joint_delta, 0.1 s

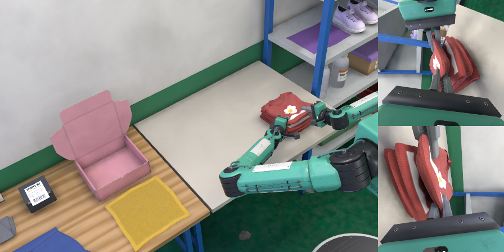R joints 59 35 -95 112 -14 -74 5, 628 -96 878, 93 7 -35, 35 3 94, 8. L joints 59 40 -91 99 -40 -3 13, 622 14 876, 49 -83 -26, -13 23 -96, 7. Torso joints 647. Base. Camera -458 1025 2243, 66 -31 -69, -50 -86 -9

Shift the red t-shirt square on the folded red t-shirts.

R494501499499488502508497 L549497439506525478509499 B500500500
